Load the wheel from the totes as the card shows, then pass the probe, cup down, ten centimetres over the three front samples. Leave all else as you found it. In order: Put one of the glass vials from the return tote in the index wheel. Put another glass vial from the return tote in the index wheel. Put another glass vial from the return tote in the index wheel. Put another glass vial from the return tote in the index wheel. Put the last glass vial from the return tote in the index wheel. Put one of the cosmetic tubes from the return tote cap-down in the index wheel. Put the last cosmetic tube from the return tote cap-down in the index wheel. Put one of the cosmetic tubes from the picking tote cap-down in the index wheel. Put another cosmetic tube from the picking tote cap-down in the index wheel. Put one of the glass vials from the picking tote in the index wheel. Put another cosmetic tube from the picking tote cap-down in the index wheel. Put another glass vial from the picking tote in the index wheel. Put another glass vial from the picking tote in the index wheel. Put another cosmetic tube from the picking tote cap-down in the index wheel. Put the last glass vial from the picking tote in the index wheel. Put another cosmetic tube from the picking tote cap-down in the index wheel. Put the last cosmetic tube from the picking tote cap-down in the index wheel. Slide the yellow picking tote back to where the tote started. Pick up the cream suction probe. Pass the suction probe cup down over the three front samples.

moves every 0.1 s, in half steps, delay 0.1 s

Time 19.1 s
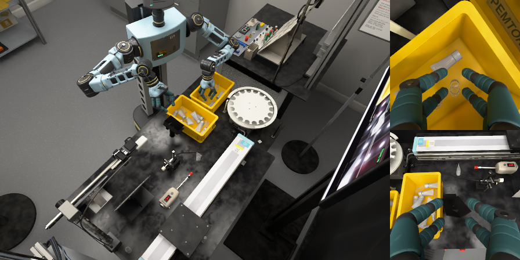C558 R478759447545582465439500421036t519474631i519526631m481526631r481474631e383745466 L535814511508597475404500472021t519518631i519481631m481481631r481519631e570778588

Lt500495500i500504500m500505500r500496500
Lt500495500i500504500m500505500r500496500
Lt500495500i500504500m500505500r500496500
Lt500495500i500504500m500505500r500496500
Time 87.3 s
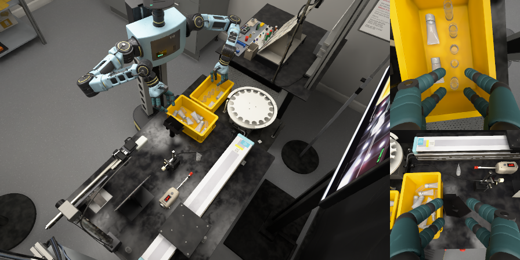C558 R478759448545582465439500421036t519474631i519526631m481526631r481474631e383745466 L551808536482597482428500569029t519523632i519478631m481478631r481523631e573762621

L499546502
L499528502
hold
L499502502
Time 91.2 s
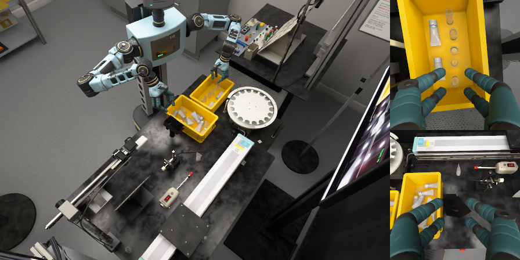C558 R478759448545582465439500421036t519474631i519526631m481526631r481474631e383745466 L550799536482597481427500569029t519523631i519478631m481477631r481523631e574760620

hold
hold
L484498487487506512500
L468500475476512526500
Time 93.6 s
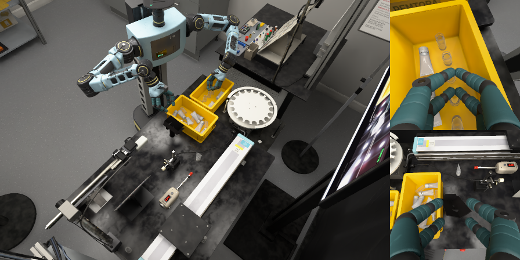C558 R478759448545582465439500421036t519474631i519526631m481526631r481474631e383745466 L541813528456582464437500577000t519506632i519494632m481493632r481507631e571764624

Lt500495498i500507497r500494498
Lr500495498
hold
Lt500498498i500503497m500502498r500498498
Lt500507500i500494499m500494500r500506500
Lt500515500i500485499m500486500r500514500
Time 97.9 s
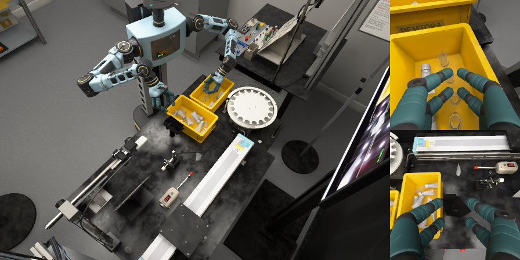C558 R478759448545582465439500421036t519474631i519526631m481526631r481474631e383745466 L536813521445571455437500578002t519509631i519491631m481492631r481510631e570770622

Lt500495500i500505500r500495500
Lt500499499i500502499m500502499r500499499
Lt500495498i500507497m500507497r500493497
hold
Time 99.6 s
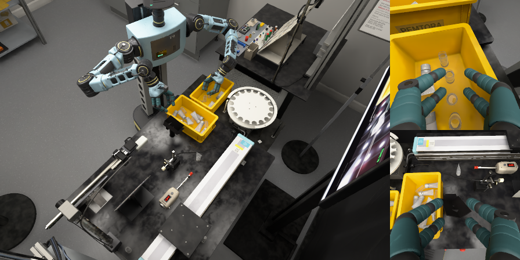C558 R478759448545582465439500421036t519474631i519526631m481526631r481474631e383745466 L536813521445571455437500578029t519522631i519478631m481477631r481522631e570770622

L499440502
L499430502
L499432502
L499442502
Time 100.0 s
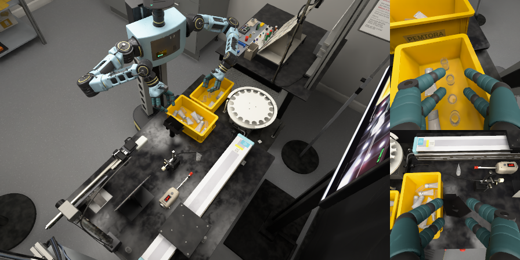C558 R478759448545582465439500421036t519474631i519526631m481526631r481474631e383745466 L536804521445571455437500577029t519522631i519477631m481477631r481522631e571767622

L499464502
L497482501
hold
hold
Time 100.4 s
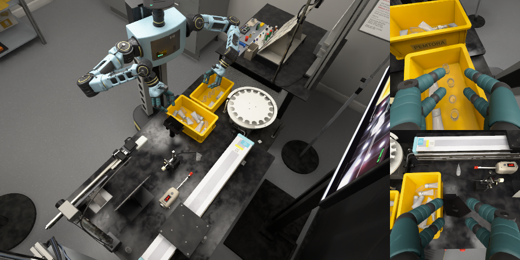C558 R478759448545582465439500421036t519474631i519526631m481526631r481474631e383745466 L536797521445571455437500577029t519522631i519477631m481477631r481522631e572765622

hold
L495500484490500511500
L491502469483500521500
L490514466481500524500
L493532474485500517500e491530491
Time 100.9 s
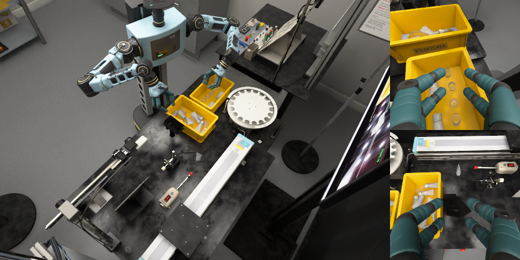C558 R478759448545582465439500421036t519474631i519526631m481526631r481474631e383745466 L535797519441566453437500578029t519522631i519477631m481477631r481522631e571767621

L496554487491500509500
L497570496
L497570501
L499560502
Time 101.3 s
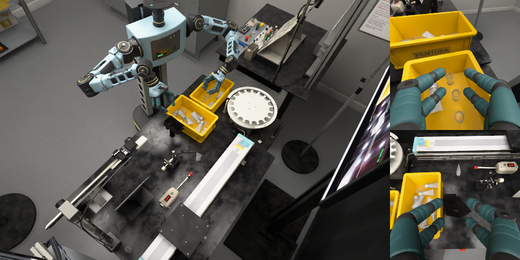C558 R478759448545582465439500421036t519474631i519526631m481526631r481474631e383745466 L534804515436557449437500578029t519522631i519477631m481477631r481522631e570773620

L499536502
hold
hold
L499500502500500500500t500496500i500506500m500506500r500495500
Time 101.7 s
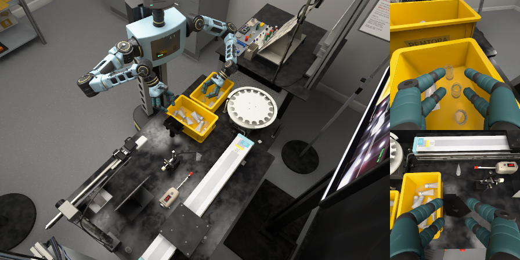C558 R478759448545582465439500421036t519474631i519526631m481526631r481474631e383745466 L534812515436557449437500578029t519522631i519477631m481477631r481522631e568775620

hold
Lt500496500i500506500r500495500
Lt500496500i500506500m500506500r500495500
Lt500496500i500506500m500506500r500495500
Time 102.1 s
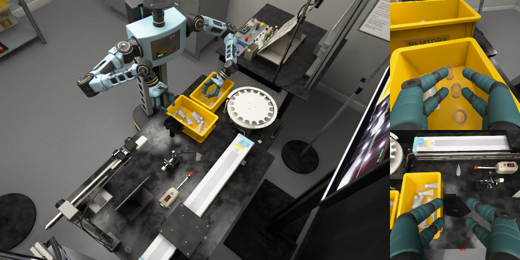C558 R478759448545582465439500421036t519474631i519526631m481526631r481474631e383745466 L534813515436557449437500578020t519519631i519483631m481482631r481518631e568776620

Lt500496500i500506500m500506500r500495500
Lt500496500i500506500m500506500r500495500
Lt500496500i500506500m500506500r500495500
Lt500496500i500506500m500506500r500495500
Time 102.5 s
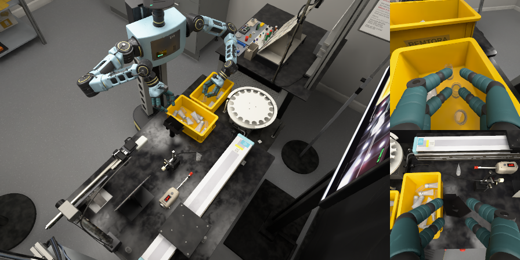C558 R478759448545582465439500421036t519474631i519526631m481526631r481474631e383745466 L534813515436557449437500578009t519514631i519489631m481489631r481513631e568776620

Lt500496500i500505500m500506500r500495500
Lt500496500r500495500
Lt500496500r500497500
Lt500495500m500501499r500500499
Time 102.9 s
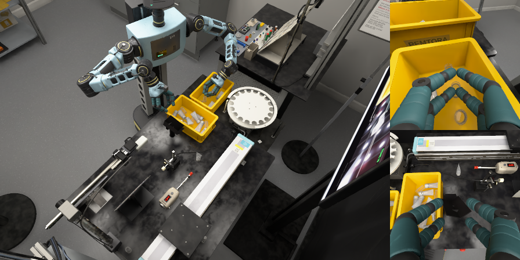C558 R478759448545582465439500421036t519474631i519526631m481526631r481474631e383745466 L534812515436557449437500578000t519509631i519495632m481494632r481508632e568776620

Lt500498499i500504498m500504498r500496498
Lt500497498i500507497m500507497r500492497
hold
hold
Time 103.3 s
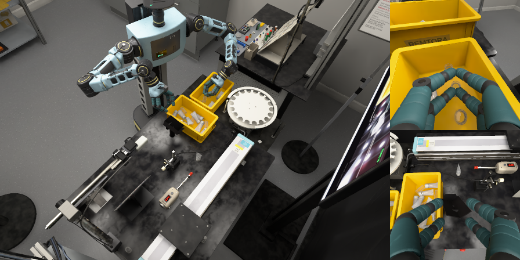C558 R478759448545582465439500421036t519474631i519526631m481526631r481474631e383745466 L534813515436557449437500578000t519508631i519495631m481495631r481507631e568776620

Lt500497499
Lt500501500i500500499m500501499r500499499
Lt500509501i500490500m500491500r500509500
Lt500514501i500483500m500484500r500515500
Lt500513500i500484500m500484500r500514500
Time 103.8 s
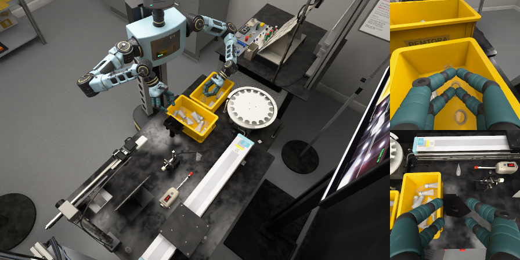C558 R478759448545582465439500421036t519474631i519526631m481526631r481474631e383745466 L534813515436557449437500578000t519510631i519494631m481493632r481508631e568776620

hold
hold
hold
L499496502
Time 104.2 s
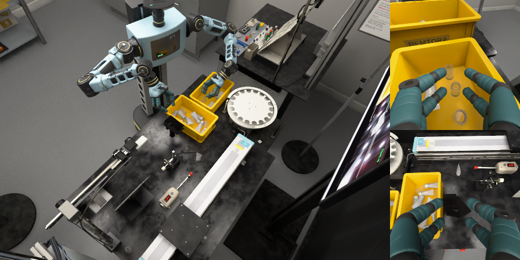C558 R478759448545582465439500421036t519474631i519526631m481526631r481474631e383745466 L534813515436557449437500578028t519523631i519478631m481478632r481522631e568776620

L499480502
L499462502
L499442502
L499430502
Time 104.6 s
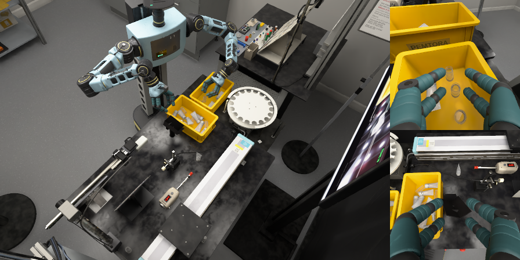C558 R478759448545582465439500421036t519474631i519526631m481526631r481474631e383745466 L534807515436557449437500578029t519523631i519478631m481477632r481522631e569774620

L499430502
L499442502
L497464501
L497482501
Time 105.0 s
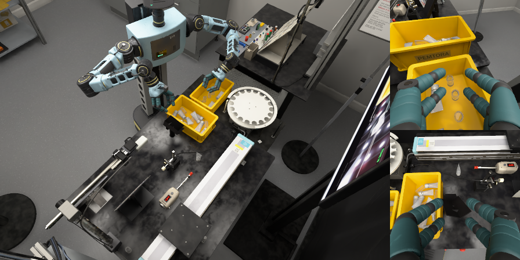C558 R478759448545582465439500421036t519474631i519526631m481526631r481474631e383745466 L534797515436558449437500578029t519523631i519478631m481477632r481522631e570771620

hold
hold
hold
L489522495
L479546487
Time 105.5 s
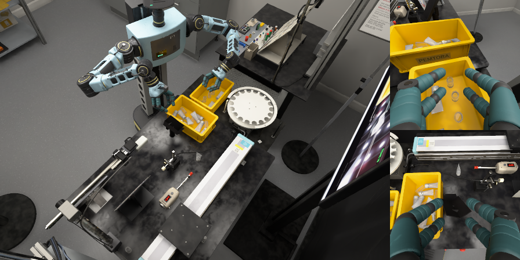C558 R478759448545582465439500421036t519474631i519526631m481526631r481474631e383745466 L534796515436557449437500578029t519523631i519478631m481477632r481522631e571770620

L479574487
L486584493
L494580499
L496564503
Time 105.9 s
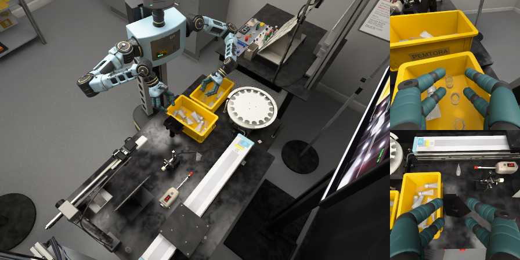C558 R478759447545582465439500421036t519474631i519526631m481526631r481474631e383745466 L531807513436557449437500578029t519523631i519478631m481477632r481522631e569776618

L499538502
hold
hold
Lt500495500i500505500m500506500r500494500
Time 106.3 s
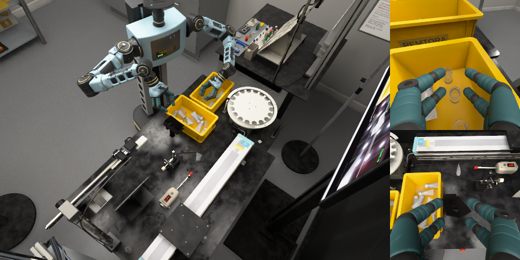C558 R478759448545582465439500421036t519474631i519526631m481526631r481474631e383745466 L531815513436557449437500578029t519523631i519478631m481477632r481522631e567779618

hold
Lt500495500i500505500m500506500
Lt500495500i500505500m500506500r500494500
Lt500495500i500505500m500506500r500494500
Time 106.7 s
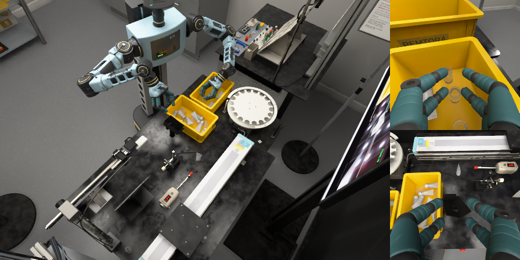C558 R478759448545582465439500421036t519474631i519526631m481526631r481474631e383745466 L531816513436557449437500578020t519518631i519482631m481482632r481517631e567779618

Lt500495500i500505500m500506500r500494500
Lt500495500i500505500m500501499r500500499
Lt500495500i500505500m500501499r500500499
Lt500495500i500505500
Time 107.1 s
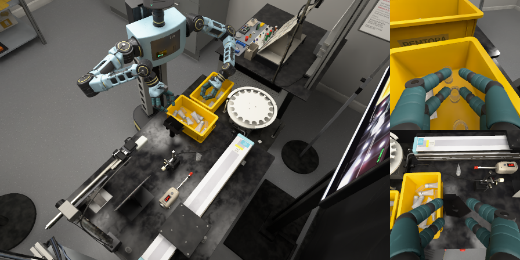C558 R478759448545582465439500421036t519474631i519526631m481526631r481474631e383745466 L531815513436557449437500578009t519512631i519487631m481485632r481515632e567779618

Lt500495500i500505500
Lt500495500i500505500
Lt500499499i500503498m500505498r500496498
Lt500497498i500507497m500510497r500491497
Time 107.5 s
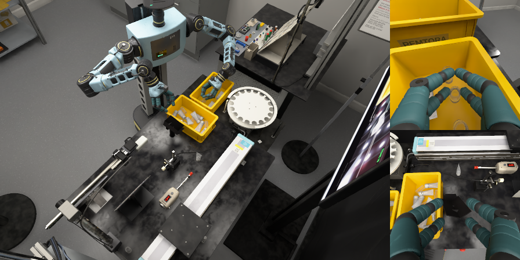C558 R478759448545582465439500421036t519474631i519526631m481526631r481474631e383745466 L531815513436557449437500578000t519506631i519493631m481485632r481516631e567779618

Lt500498498i500504497m500507497r500493497
Lt500499499i500503498m500506498r500494498
hold
Li500503499
hold
L499494502
L499472502
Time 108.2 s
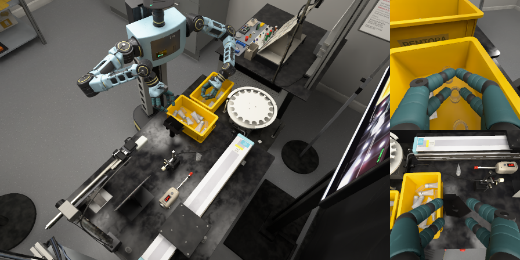C558 R478759448545582465439500421036t519474631i519526631m481526631r481474631e383745466 L531815513436557449437500578000t519507630i519494630m481486631r481515631e567779618

L499444502
L499410502
L499390502
L504388496500494500500
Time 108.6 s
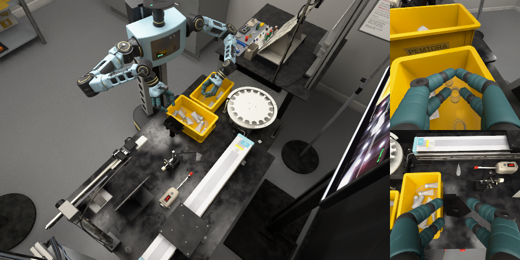C558 R478759448545582465439500421036t519474631i519526631m481526631r481474631e383745466 L531808513436558449437500578000t519507630i519494630m481486631r481515631e569776618

L512400490503488499500
L521424481505478498500e517470488
L530444472506468496500
L538462465507460495500
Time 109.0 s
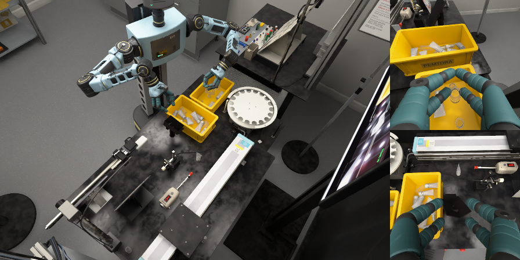C558 R478759448545582465439500421036t519474631i519526631m481526631r481474631e383745466 L533790511440559446432499574000t519507630i519494630m481486631r481515631e572770616

L545470460507452495500
L548474454507448495500
L550476454507446495500
L548478454504448496500
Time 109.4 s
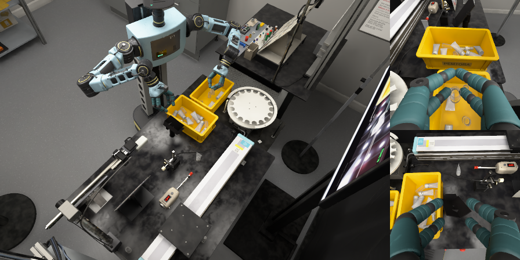C558 R478759448545582465439500421036t519474631i519526631m481526631r481474631e383745466 L541784504458564435415498553000t519507630i519494630m481486631r481515631e574768613

L546478458503450495500
L548476454500446496500
L551474452497442496500
L548476453495444497500
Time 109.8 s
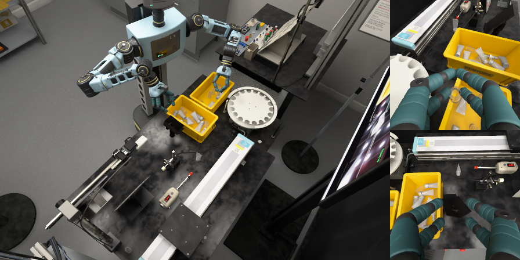C558 R478759448545582465439500421036t519474631i519526631m481526631r481474631e383745466 L551780495485566427402500520000t519507630i519494630m481486631r481515631e575769604

L544478457495450497500
L548478454493448496500
L552476450488442496500
L548480453488446496500
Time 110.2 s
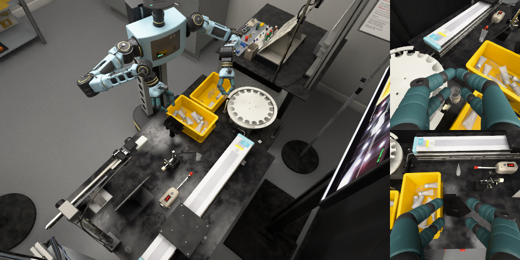C558 R478759448545582465439500421036t519474631i519526631m481526631r481474631e383745466 L559776487506565424400501493000t519507630i519494630m481486631r481515631e575770597

L540488460488454496500
L533506470490462497500
L529526474490468497500
L520546483495478497500
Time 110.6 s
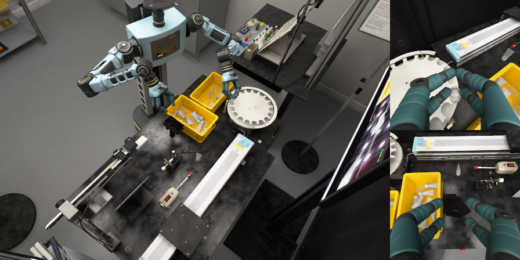C558 R478759447545582465439500421036t519474631i519526631m481526631r481474631e383745466 L567774479529560425407500464000t519507630i519494630m481486631r481515631e573773587

L511556492496488498500e490520502
L503544499
L501524503
hold
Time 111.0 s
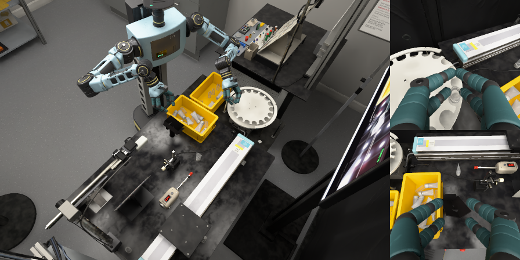C558 R478759447545582465439500421036t519474631i519526631m481526631r481474631e383745466 L570782477537557427411500455000t519507630i519494630m481486631r481515631e571776587

hold
hold
L502508501
L503516499502500501500
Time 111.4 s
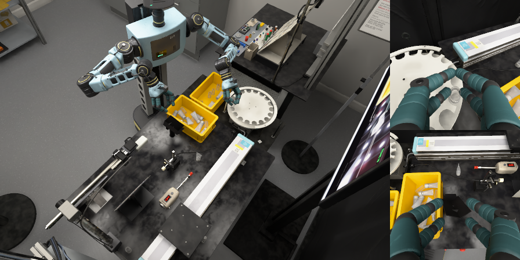C558 R478759447545582465439500421036t519474631i519526631m481526631r481474631e383745466 L570783477537557427411500455000t519507630i519494630m481486631r481515631e571776587

L503526499
L502530501
L499532502
L499530502
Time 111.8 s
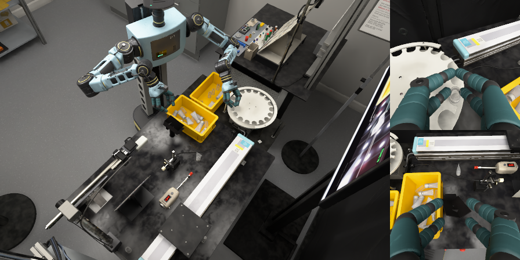C558 R478759447545582465439500421036t519474631i519526631m481526631r481474631e383745466 L571788476536558427410500455000t519507630i519494630m481486631r481515631e571778587

L499520502
Li500502499
Lt500502500i500498500m500503499r500497499
Lt500508501i500491501m500498500r500501500
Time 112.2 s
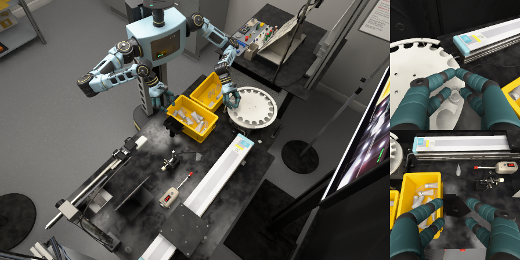C558 R478759448545582465439500421036t519474631i519526631m481526631r481474631e383745466 L571791476536558427410500455000t519507630i519494630m481486631r481515631e570779588

Lt500512501i500487501m500494500r500504500
Lt500511501m500494500r500505500
hold
Lr500502500
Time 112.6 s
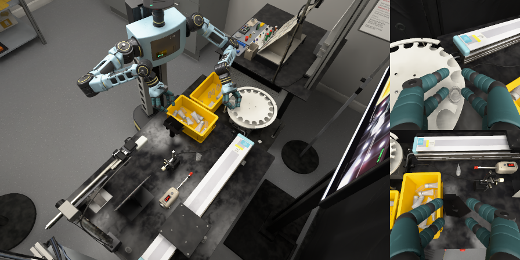C558 R478759448545582465439500421036t519474631i519526631m481526631r481474631e383745466 L571791476536558427410500455021t519519631i519482631m481481631r481519631e570779588

hold
L499494502i500499500
L499472502
L498448504
L495434511503506499500
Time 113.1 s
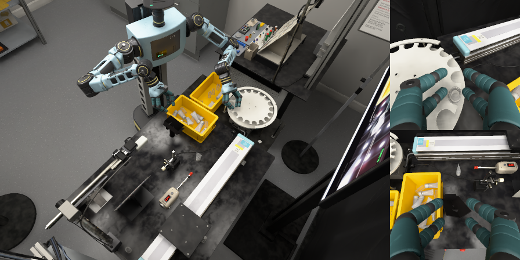C558 R478759448545582465439500421036t519474631i519526631m481526631r481474631e383745466 L571790476536558427411500455024t519520631i519480631m481479631r481520631e570779588

L488440519505514498500e517468502
L480462530510524498500
L475486541513530500500t500502500i500497500m500498500r500502500
L468508551515540501500
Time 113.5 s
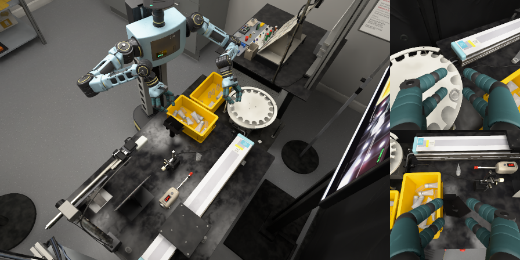C558 R478759447545582465439500421036t519474631i519526631m481526631r481474631e383745466 L569780479532560426408502462024t519521631i519480631m481479631r481520631e572774588

L461520559518548500500r500502500
L460528563518552500500
L460530563518552500500
L461530559515550501500
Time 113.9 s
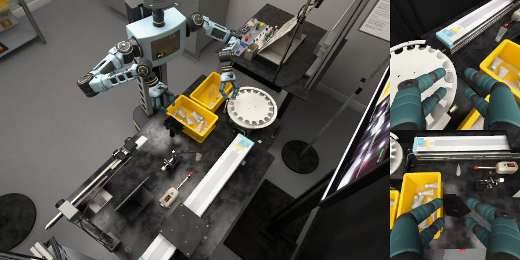C558 R478759448545582465439500421036t519474631i519526631m481526631r481474631e383745466 L562783488513567427401505487029t519522631i519477631m481478631r481522631e575771598

L462528557513548502500
L461530561510552503500
L458532566507558504500
L460530563505554503500
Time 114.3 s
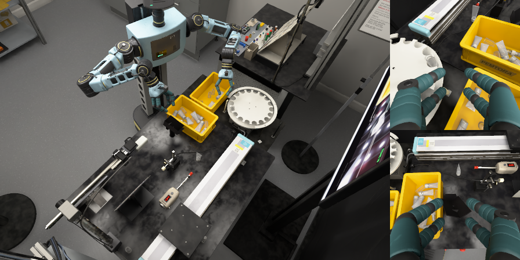C558 R478759448545582465439500421036t519474631i519526631m481526631r481474631e383745466 L555788498492572432402505517029t519523631i519477631m481477631r481522631e575767608

L462526557504550504500
L455534567502558505500
L446542580500572509500
L446542580497572510500
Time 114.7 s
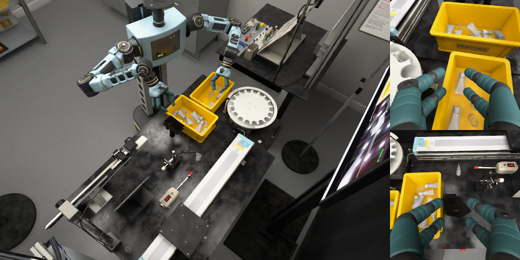C558 R478759448545582465439500421036t519474631i519526631m481526631r481474631e383745466 L547793509470574440412503548029t519523631i519477631m481477631r481522631e574763617

L455534567496560509500
L472520542497538505500
hold
hold
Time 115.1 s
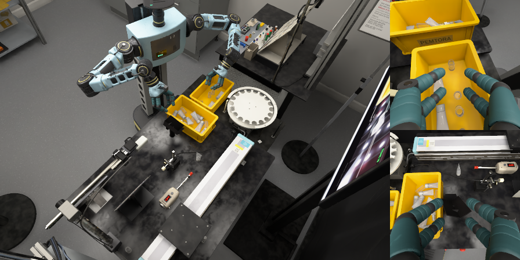C558 R478759448545582465439500421036t519474631i519526631m481526631r481474631e383745466 L539799522446571454436501577029t519523631i519477631m481477631r481522631e572761623

L496500503
hold
L497502501
L499518502
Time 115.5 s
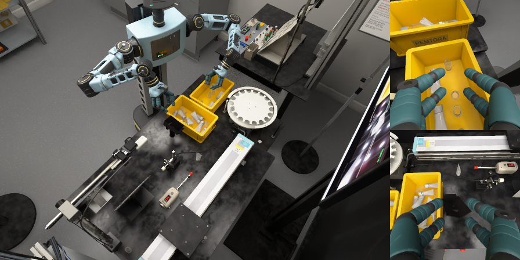C558 R478759448545582465439500421036t519474631i519526631m481526631r481474631e383745466 L538800522445571455437500578029t519523631i519477631m481477631r481522631e572762623

L499536502
L499544502
L499542502
L499544502
